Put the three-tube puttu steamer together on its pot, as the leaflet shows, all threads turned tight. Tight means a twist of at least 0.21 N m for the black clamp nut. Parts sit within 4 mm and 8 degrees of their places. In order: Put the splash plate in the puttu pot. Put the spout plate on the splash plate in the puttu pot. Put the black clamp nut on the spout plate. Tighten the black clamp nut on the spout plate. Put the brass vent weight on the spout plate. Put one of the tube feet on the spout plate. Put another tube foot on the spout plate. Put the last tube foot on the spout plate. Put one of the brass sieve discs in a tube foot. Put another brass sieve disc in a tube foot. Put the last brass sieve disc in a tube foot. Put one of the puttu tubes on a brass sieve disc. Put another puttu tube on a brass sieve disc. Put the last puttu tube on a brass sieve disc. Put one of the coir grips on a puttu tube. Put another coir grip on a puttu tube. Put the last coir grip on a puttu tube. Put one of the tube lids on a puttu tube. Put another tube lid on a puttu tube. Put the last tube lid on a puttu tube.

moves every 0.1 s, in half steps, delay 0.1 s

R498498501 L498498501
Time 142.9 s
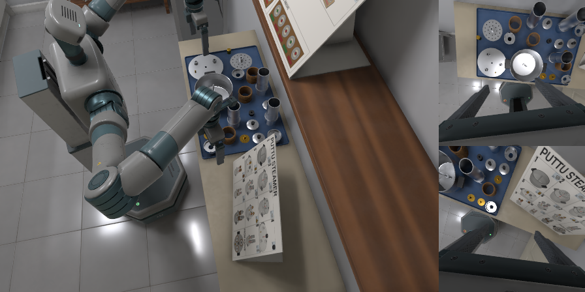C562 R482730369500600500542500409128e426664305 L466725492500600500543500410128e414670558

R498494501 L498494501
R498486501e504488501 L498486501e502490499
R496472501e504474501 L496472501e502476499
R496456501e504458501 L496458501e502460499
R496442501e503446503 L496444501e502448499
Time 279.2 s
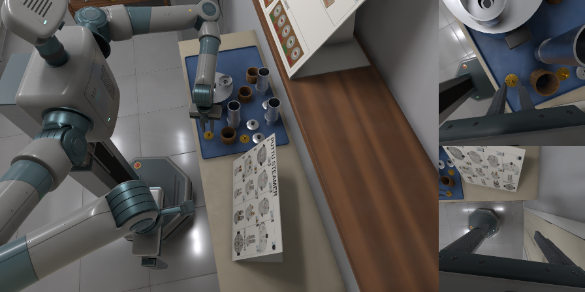C562 R456685283500600500502500400128e379620248 L473788421500600500599500489028e473699503

L498548500
L498540502498500500500
L498524502
hold
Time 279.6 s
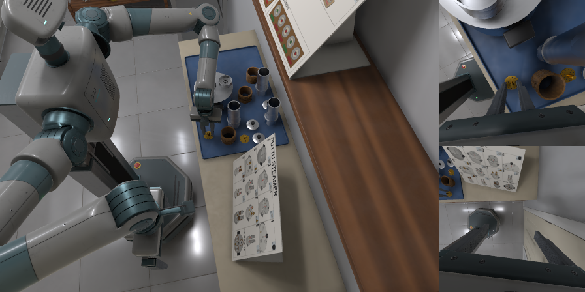C562 R456685283500600500502500400128e379620248 L473795421500600500599500489028e472704503

L496504503
hold
hold
hold
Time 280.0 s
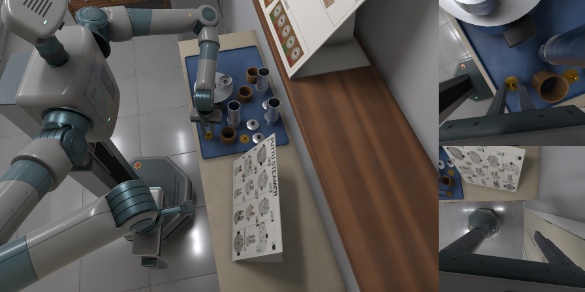C562 R456685283500600500502500400128e378620248 L473796421500600500599500489028e472704503

L498498502500500500472
hold
hold
hold
hold
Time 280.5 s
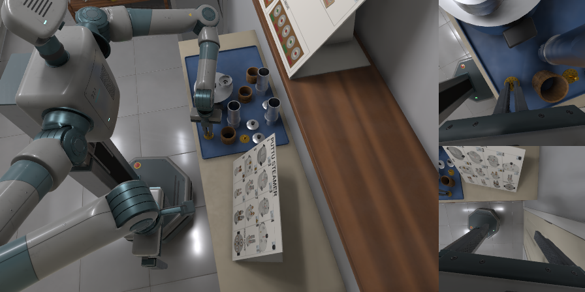C562 R456685283500600500502500400128e379620248 L473796421500600500599500489011e472704503

hold
L499480504
L499458510e505468507
L500434526
L500418544
L501406563
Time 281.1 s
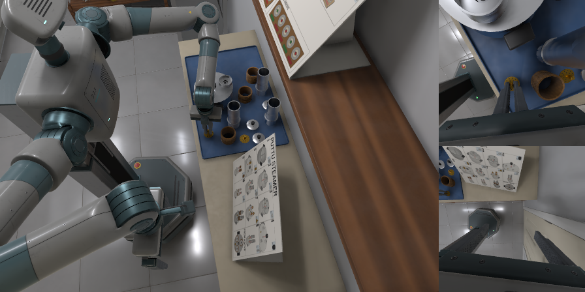C562 R456685283500600500502500400128e379620248 L473790423500600500599500489011e472698506

L501400577
L500396585
L501396589
L501400591e453420584
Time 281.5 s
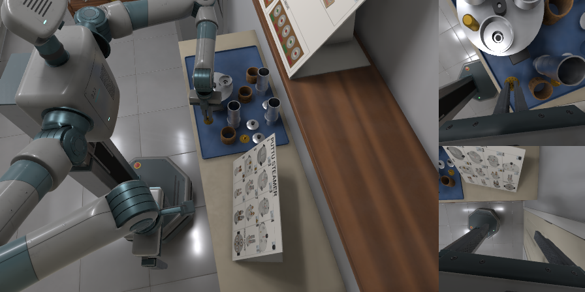C562 R456685283500600500502500400128e379620248 L473777433500600499599500489011e469690516

L501406593
L502422595
L500440595
L498464587
